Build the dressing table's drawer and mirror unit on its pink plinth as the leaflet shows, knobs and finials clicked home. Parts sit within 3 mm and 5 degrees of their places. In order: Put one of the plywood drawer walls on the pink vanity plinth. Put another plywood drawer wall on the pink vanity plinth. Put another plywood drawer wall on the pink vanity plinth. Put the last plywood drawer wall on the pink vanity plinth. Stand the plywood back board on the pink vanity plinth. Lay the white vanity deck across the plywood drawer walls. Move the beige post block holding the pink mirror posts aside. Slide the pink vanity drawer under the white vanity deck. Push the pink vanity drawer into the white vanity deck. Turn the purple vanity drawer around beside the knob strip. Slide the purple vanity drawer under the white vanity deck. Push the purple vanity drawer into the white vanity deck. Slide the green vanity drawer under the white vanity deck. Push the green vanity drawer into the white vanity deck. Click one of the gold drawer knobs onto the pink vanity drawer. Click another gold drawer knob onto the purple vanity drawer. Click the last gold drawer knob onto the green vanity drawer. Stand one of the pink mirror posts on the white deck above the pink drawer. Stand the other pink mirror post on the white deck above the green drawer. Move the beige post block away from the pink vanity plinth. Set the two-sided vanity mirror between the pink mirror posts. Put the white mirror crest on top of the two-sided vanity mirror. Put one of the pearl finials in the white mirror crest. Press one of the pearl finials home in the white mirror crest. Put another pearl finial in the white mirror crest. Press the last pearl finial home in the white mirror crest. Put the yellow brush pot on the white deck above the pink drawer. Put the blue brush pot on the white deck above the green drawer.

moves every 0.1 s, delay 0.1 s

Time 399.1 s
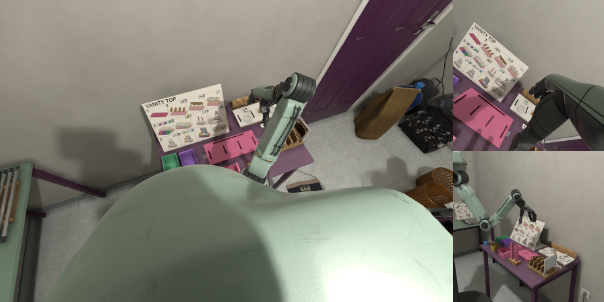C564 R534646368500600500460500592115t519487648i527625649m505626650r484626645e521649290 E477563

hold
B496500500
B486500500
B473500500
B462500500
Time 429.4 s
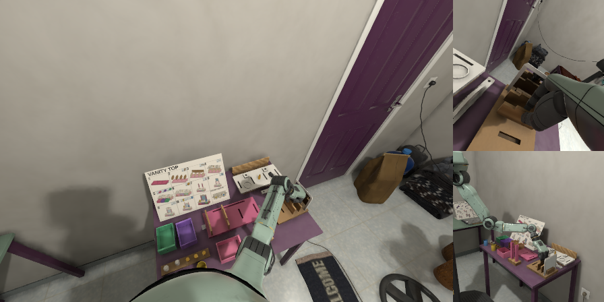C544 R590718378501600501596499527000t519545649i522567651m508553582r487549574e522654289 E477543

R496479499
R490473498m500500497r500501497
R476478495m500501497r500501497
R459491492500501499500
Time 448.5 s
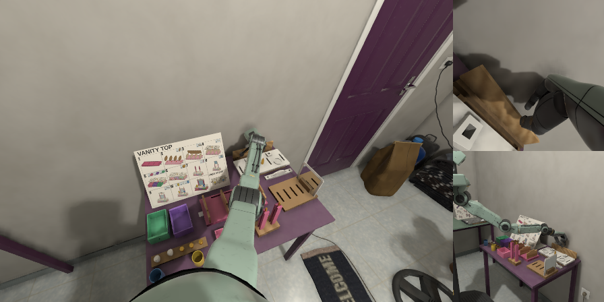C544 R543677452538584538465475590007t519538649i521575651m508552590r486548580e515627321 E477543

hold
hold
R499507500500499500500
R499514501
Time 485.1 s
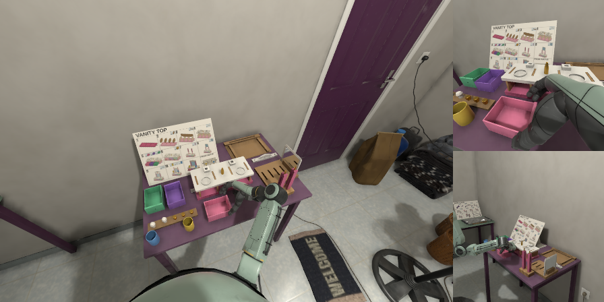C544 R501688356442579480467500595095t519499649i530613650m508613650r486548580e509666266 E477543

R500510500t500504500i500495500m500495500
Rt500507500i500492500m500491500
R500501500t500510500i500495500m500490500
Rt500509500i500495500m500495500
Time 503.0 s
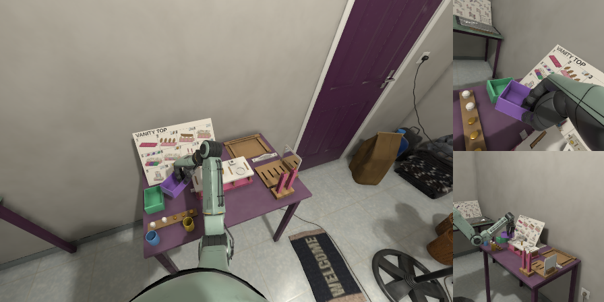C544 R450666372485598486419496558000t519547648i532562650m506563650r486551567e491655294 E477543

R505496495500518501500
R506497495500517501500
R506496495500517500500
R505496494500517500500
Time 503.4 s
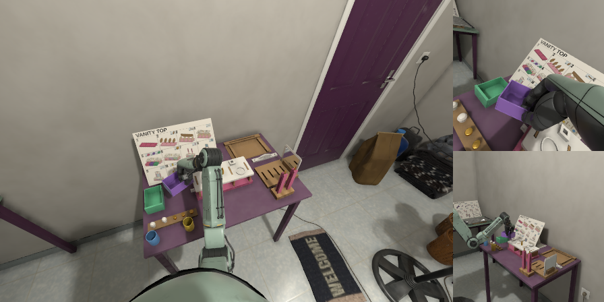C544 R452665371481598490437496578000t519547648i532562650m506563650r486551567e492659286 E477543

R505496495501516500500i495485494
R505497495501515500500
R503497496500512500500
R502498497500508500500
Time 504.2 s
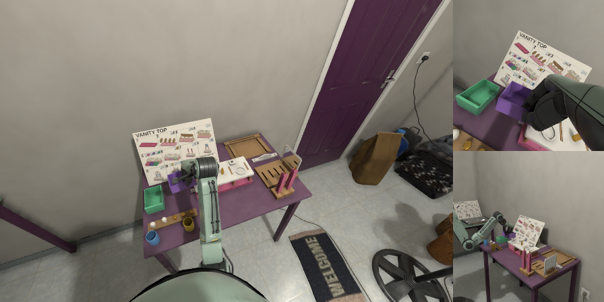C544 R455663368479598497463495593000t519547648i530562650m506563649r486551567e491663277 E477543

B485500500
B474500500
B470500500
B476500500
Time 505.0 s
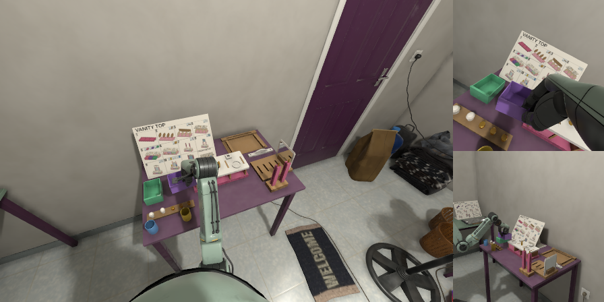C544 R455663368479598497463495593000t519547648i530562650m506563649r486551567e491663276 E477543

hold
hold
hold
hold
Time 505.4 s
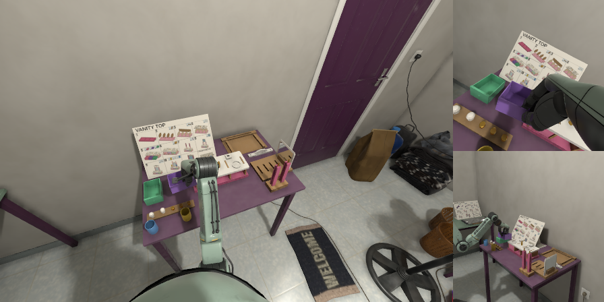C544 R455663368479598497463495593000t519547648i530562650m506563649r486551567e491663278 E477544

hold
hold
R500489497500503500500t503526489
R499481495500507500500
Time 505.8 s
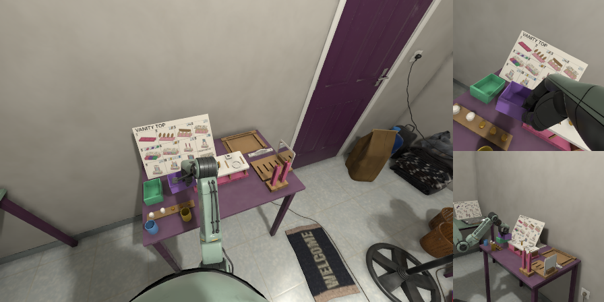C544 R455662368479598497463495593000t519547648i530562650m506563649r486551567e491663277 E477543

R498486490501512500500
R498496486501516500500
R498504484500518500500
R497507485500519500500
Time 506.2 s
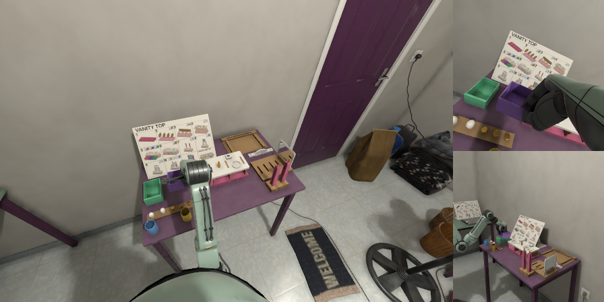C544 R454658363478598502483494598000t518547648i530562650m506563649r486551567e489664274 E477543

R497508486501518499500
R497508486501518499500
R497508485500518500500
R498507485500518500500
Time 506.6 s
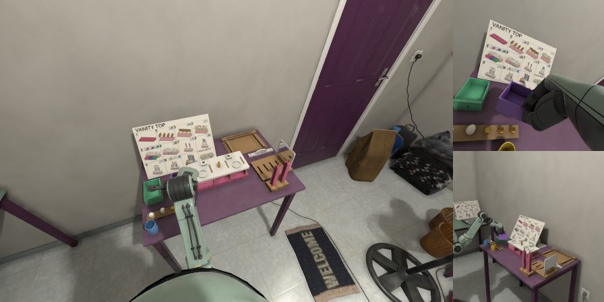C544 R453661357480598509512493599000t518547648i530562650m506563649r486551567e487667264 E477543

R498507485501518499500
R497508485501518499500
R497508485500518500500
R497508486500519500500
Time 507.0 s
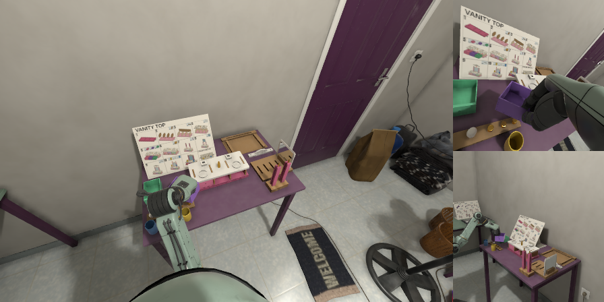C544 R452664351484597516539492592000t518547648i530562650m506563649r486551567e486668257 E477543

R498508488500519499500
R500508489500518499500
R503508493500518500500
R507508497500518500500
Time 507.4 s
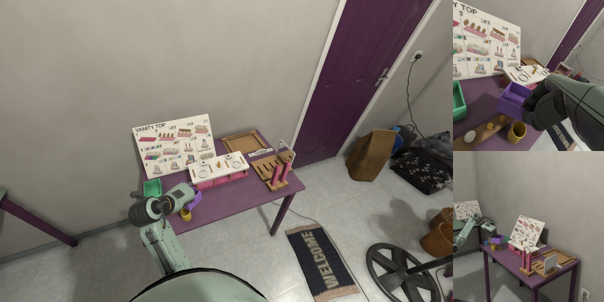C544 R452668345490597520564491577000t518547648i530562650m506563649r486551567e484669254 E477543

R512508503500518499500
R516508508500518499500
R521509515500518500500
R525512519500518500500
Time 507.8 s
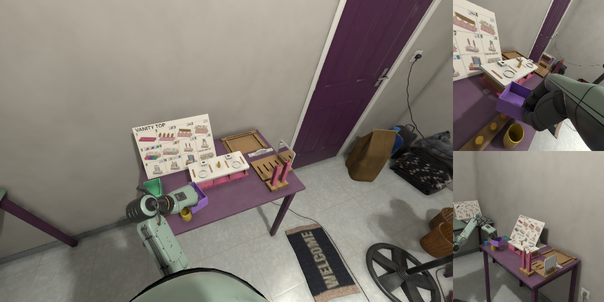C544 R458672348496597523583490556000t518547648i530562650m506563649r486551567e482668257 E477543

R524524519500516499500
R520534516500513499500i497484493m501488494
R512535509500508499500
R504528502
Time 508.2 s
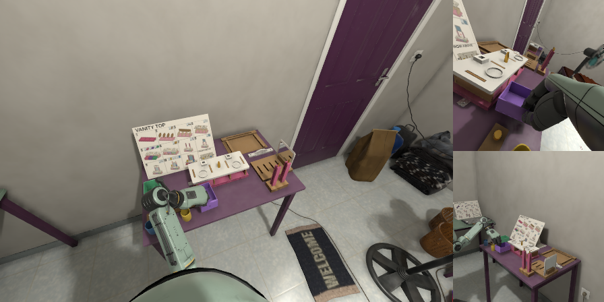C544 R468683355502597523593490536000t519547648i530562650m508563650r486551567e482667261 E477543

R500516499
Rm498489494
hold
hold
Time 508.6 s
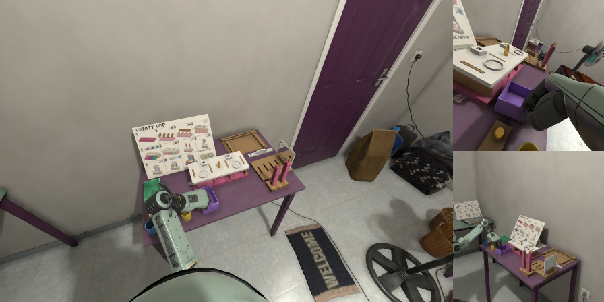C544 R469689356502597523593490535000t519547648i531562650m508563650r486551567e483668259 E477543

R500501500501502499500
R500501500502505498500m500488493
R500501500502506498500
R500502500502506498500
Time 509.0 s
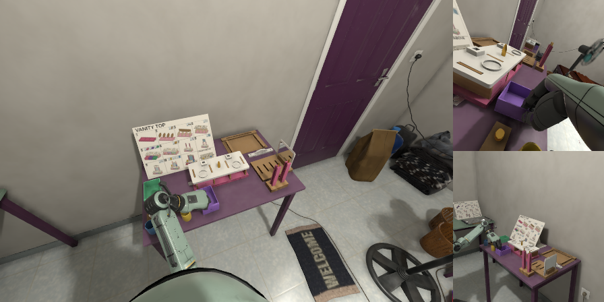C544 R469690356505597525595487530000t519547648i531562650m508563650r486551567e483668260 E477543

R500504500
R500505499i496484492m499489494
R500504499
R500501500
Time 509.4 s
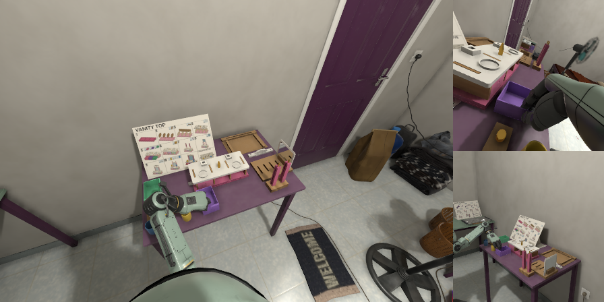C544 R469691356508596526596485526000t519546648i532561650m510564650r486551567e482667260 E477543

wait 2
Rt501513496i496492497m498494498
Rt500499500i499500500m500499500
Ri500501500m500501500
hold
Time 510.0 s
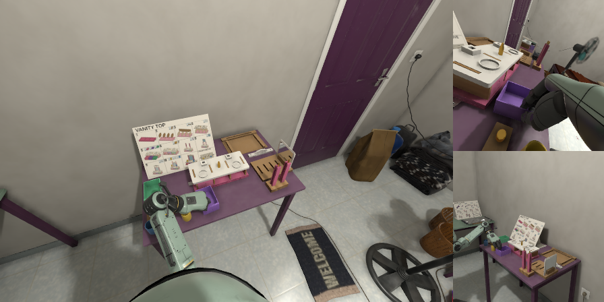C544 R469691356508596526596486526000t519545648i532562650m510564650r486551567e482667261 E477543

Rt500500499i501501499m500501499
Rt500499500
Rt500496500i501505500m500505500r500500501
Rt500492500i500511500m499509500r500498506
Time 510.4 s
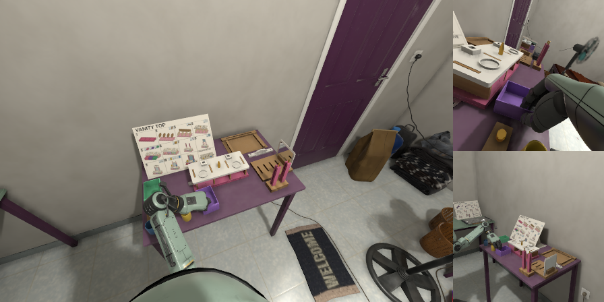C544 R469692356508596526596486526002t519544648i533563649m510566650r486551567e482667260 E477543

Ri499509500m499507500r500497508
Rt500497500i498506500m499503500r500498508
Rt500501500i498502501r500499506
Rm499500500
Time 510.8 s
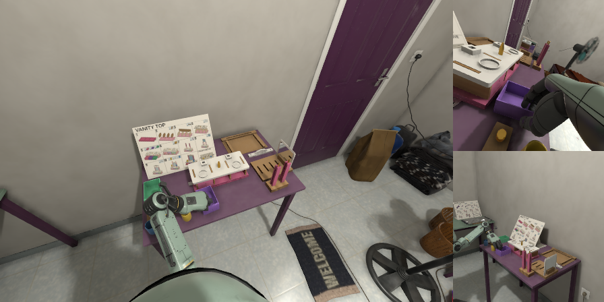C544 R469692356508596526596486526018t519536648i533573649m509574650r486549575e482667260 E477543

R500494500r500500502
R500483500
R501480499t500496501i499504500m500504500r500500501
R504486499501499501500t500492501i499508500m500508500
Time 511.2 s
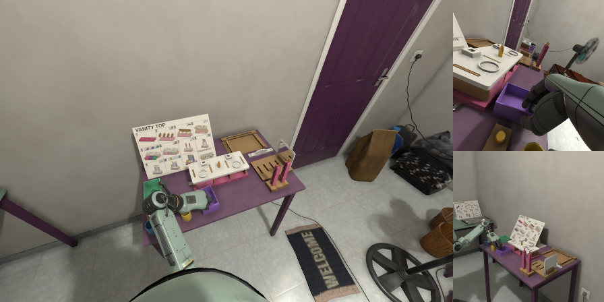C544 R469688356508596526596486526017t519538648i531574650m508574650r486548579e481667261 E477543

R506493499502499503500t500490500i500510500m500511500
R507497498502499503500t500489500i500511500m500511500
R507498498503498503500t500489500i500511500m500511500
R507497499503498503500t500489500i500511500m500510500
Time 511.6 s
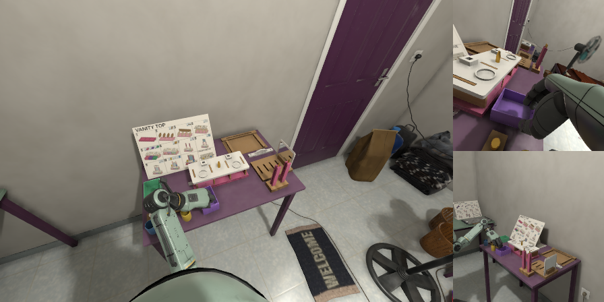C544 R471684355504596528596488527038t519528649i531585650m508585650r486548580e483668260 E477543

R507498498503498503500t500489500i500511500m500510500
R507498498503498504500t500489500i500510500m500511500
R507498498503498504500t500489500i500510500m500511500
R507498499503498503500t500489500i500510500m500511500
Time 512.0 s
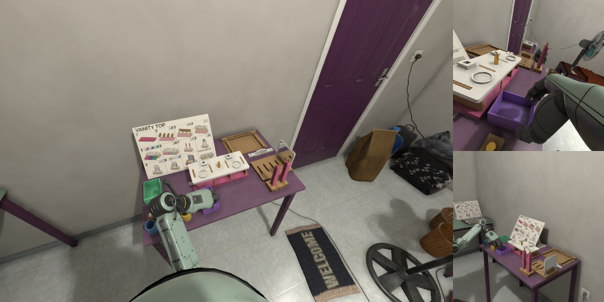C544 R474683354498595533595492530066t519514649i531599650m508599650r486548580e486669255 E477543

R507498498502499503500t500489500i500511500m500510500
R507498498502498503500m500507500
R507498499503498503500
R508498498503499504500
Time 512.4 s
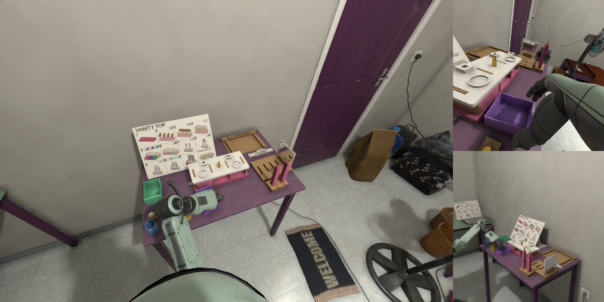C544 R477682354492593536595496532093t519500649i531612650m508612650r486548580e489669251 E477543

R507498498503498504500
R507498499503498503500
R506499499502499502500
hold
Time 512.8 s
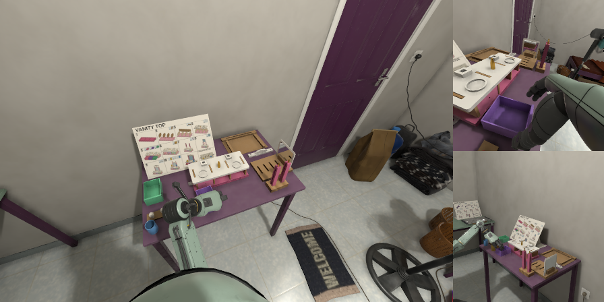C544 R480681353486591539594500535095t519499649i531613650m508613650r486548580e492670247 E477543

hold
hold
R500505501500497500500
R499510502500495500500
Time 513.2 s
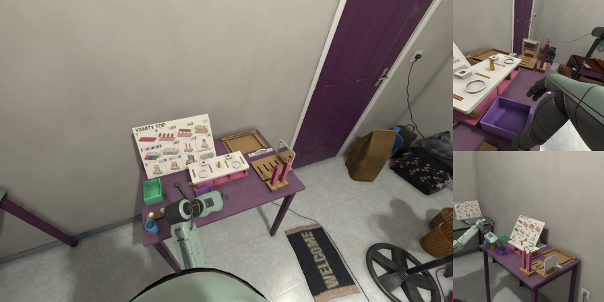C544 R480681353485590540594500535095t519499649i531613650m508613650r486548580e493670246 E477543

R499516502500496500500
R500520501
R500519500
R500516500i500499500m500498500
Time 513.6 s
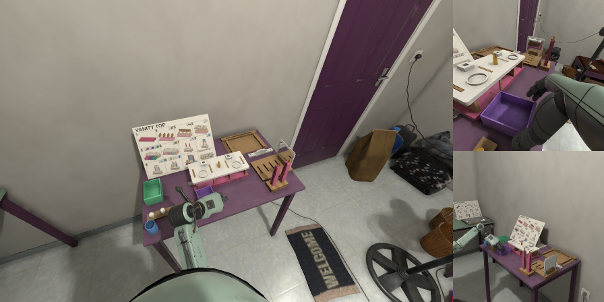C544 R480688354483590539592500540095t519499649i531613650m508613650r486548580e494670243 E477543

R500510500t501504500i500496500m500495500
Rt501508500i500493500m500491500
R500500500t500510500i500490500m500490500
R500500500t500504500i500496500m500495500
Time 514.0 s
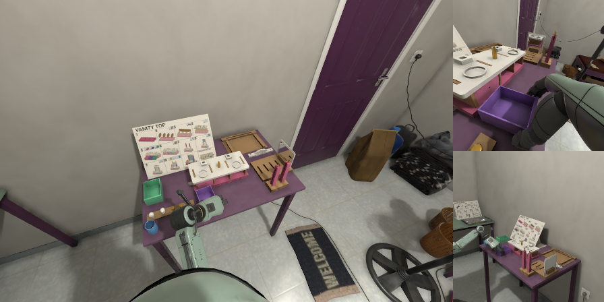C544 R480692354483590539592500540086t520503649i531609650m508608650r486548580e495670241 E477543

Rt500498500i500501500m500501500
Rt500507500i500498500m500497500r500500499
Rt500515500i500494500m500493499r500500496
Rt501521499i499491500m500490499
Ri499491500r500500496
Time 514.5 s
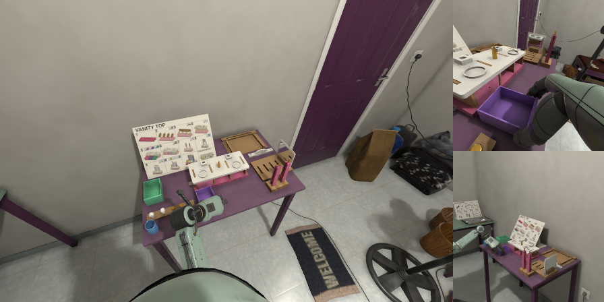C544 R480692354483590539592500540079t519507649i531605650m508605650r486548577e495670241 E477543

Rt501520499i499489500m500488499r500500497
R500499500r500500497
R503493502r500501497
R508487504499500499500r500501497
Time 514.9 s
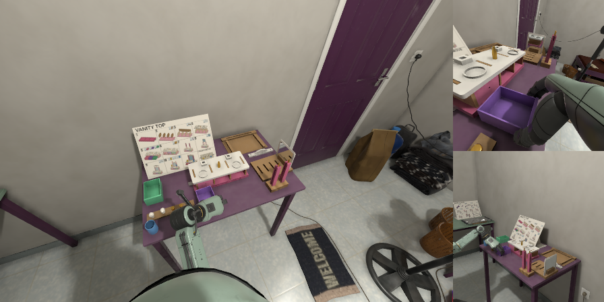C544 R480692354483590539592500540078t520507649i531604650m508604650r486548573e495670241 E477543

R520487510497501498500
R532489517495502498500r500501497
R539489521494503498500
R540488521493503497500
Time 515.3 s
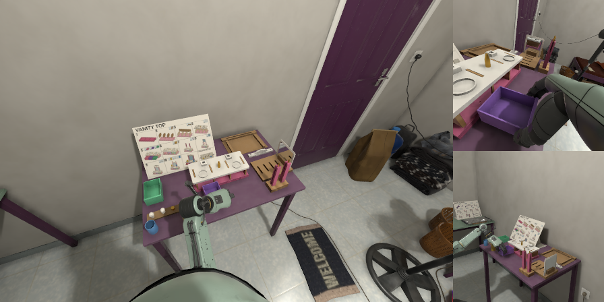C544 R491687360485593534592500539078t520507649i531604650m508604650r486550569e493670247 E477543

R534490518495503497500i500490500r500502498
R525493513497502498500
R512496506498501499500
R503498501
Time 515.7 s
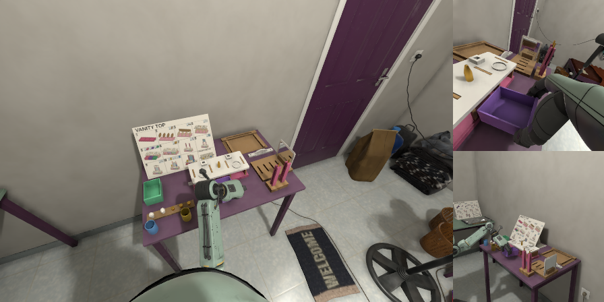C544 R504683366489595528593501536078t520507649i531604650m509604650r486552567e493668259 E477543

R500499500
hold
hold
R500501500501501499500
R500501501502501499500
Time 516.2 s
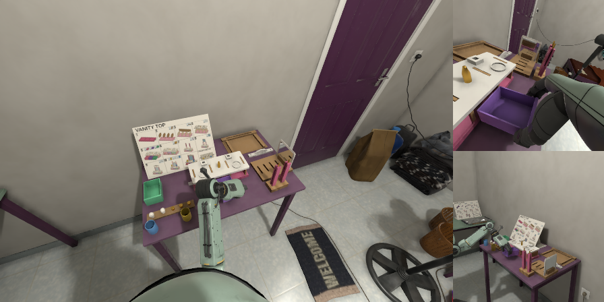C544 R504683367489596527594501535078t520507649i531604650m509604650r486552567e493668260 E477543

R498499504
R498498506
R498499506501500501500
R498501507502500501500
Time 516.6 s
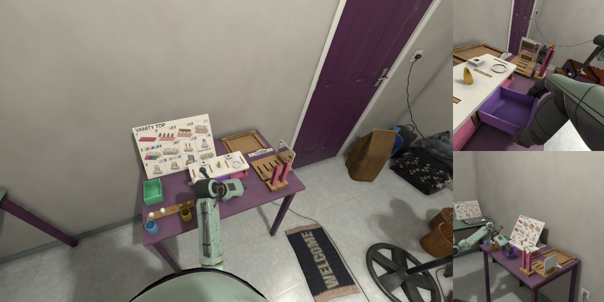C544 R504683368490595529594499534078t520507649i531604650m509604650r486552567e493668261 E477543

R497504508504500501500
R496507510505500502500
R494507514505500502500
R493505518505500502500
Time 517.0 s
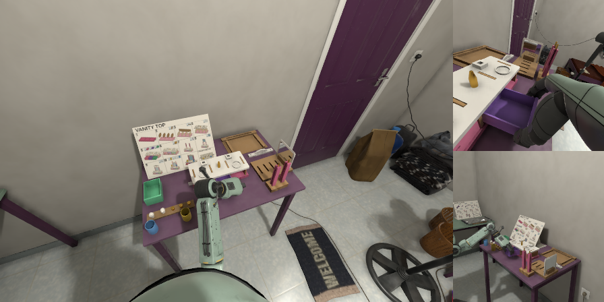C544 R502684372488593534594499534078t520507649i531604650m509604650r486552567e493668261 E477543

R493503520504500501500
R493503520503500501500
R492503520503500501500
R493503517503500501500
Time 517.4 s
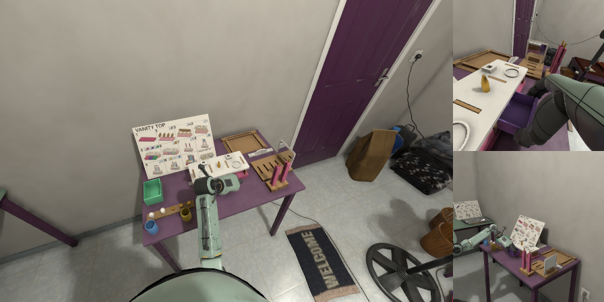C544 R499686381486591539594499534078t520507649i531604650m509604650r486552567e492667265 E477543

R496502510
hold
hold
hold
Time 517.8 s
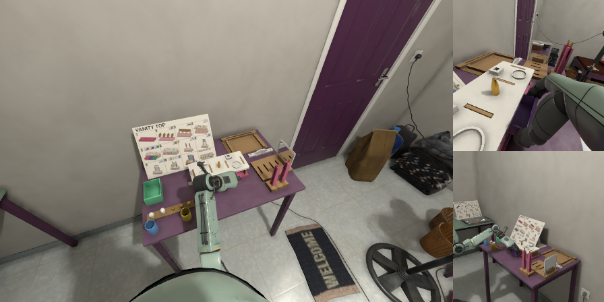C544 R497687386486590541594499534078t520507649i531604650m509604650r486552567e491666268 E477543

Rt501515500i499493500m499492499
Rt500505500i500498500m500497500
Rt500499500i500501500m500501500
hold
Ri500501500m500501500
Rt500499500i500501500m500501500
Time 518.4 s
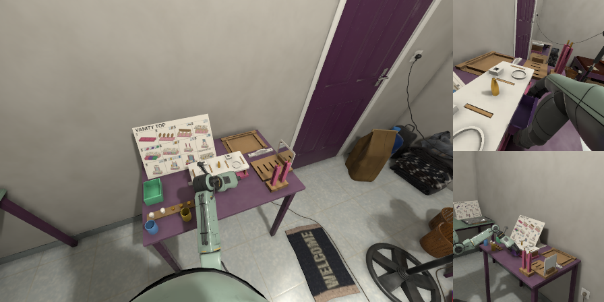C544 R497687386485590541594499534082t520505649i531606650m509606650r486552567e491666268 E477543

Rt500498500i500503500m500503500
Rt500494500i500506500m500507500r500498504
Rt500495500m500506500r500497507
Rt500497500m500503500r500497508
R501500498r500499507
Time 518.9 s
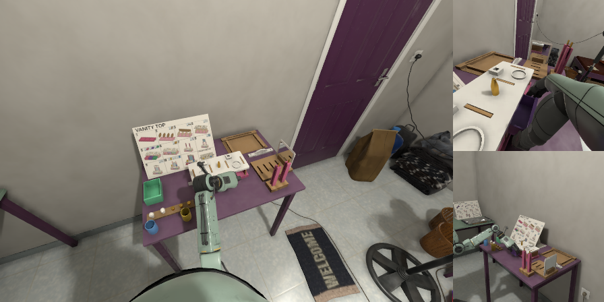C544 R497687386485590541594499534092t520500649i531611650m509612650r486550571e491666268 E477543

R504499489r500500505
R506498480t500501500r500500503
R503498475501500501500r500500502
R496500475503500501500
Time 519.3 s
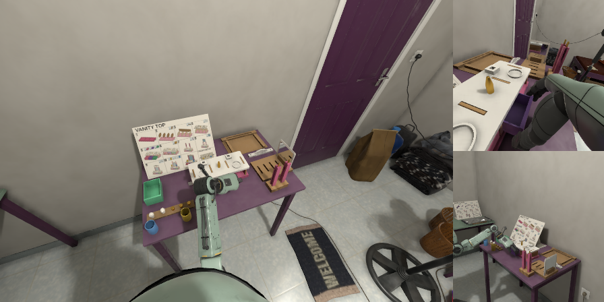C544 R499687381485590541594499534093t520500649i531612650m509612650r486549578e492667263 E477543

R485503480504500501500
R477505486505499502500
R475505494505499503500
R479504502504500502500
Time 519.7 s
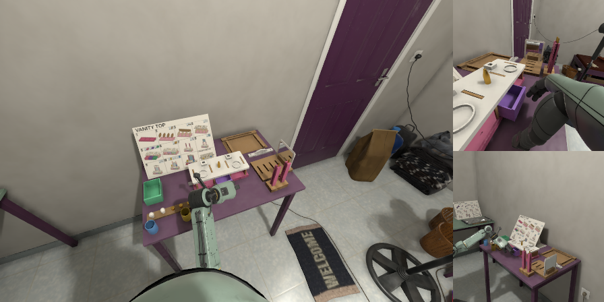C544 R493688372483587547594499535093t520500649i531612650m509612650r486549579e493669253 E477543

R485502511502500501500
R490500518
R493500519
R494500517
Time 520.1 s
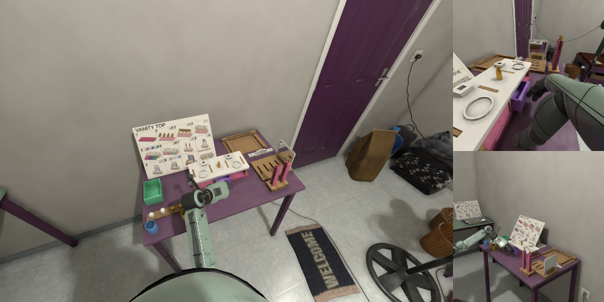C544 R486689377482585550594500535093t520500649i531612650m509612650r486549579e491669255 E477543

R495499513
R496499509
hold
R500500501
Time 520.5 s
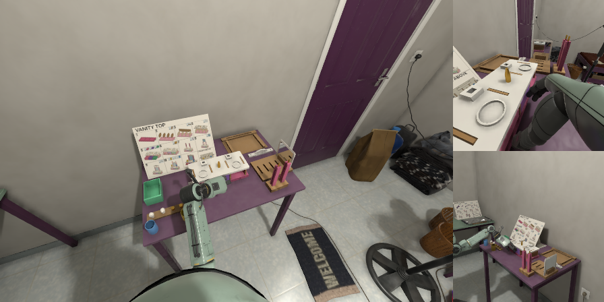C544 R483688383482585550594500535093t520500649i531612650m509612650r486549579e489668261 E477543

hold
hold
R501495489t500499500i500502500m500501500
R498491478
R481492475501500501500
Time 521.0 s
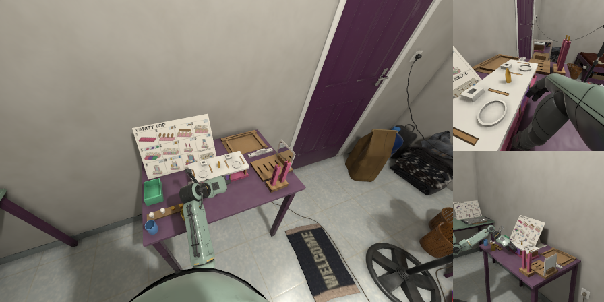C544 R484687381482585550594500535093t520500649i531612650m509612650r486549579e490668260 E477543

R463495477
R452497478501500500500
R448498479502500501500
R447497481
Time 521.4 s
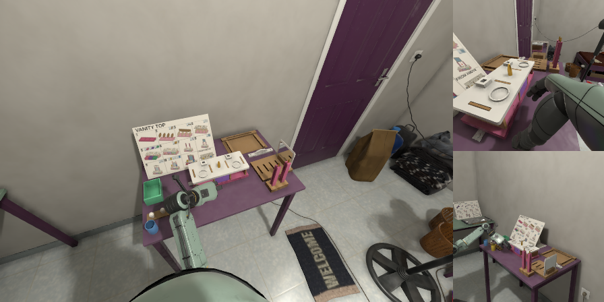C544 R470685371481584552594500534095t520499649i531614650m509613650r486549580e488669254 E477543

R446496483501499501500
R444496488501499501500
R444497494501499501500
R443497499502499501500
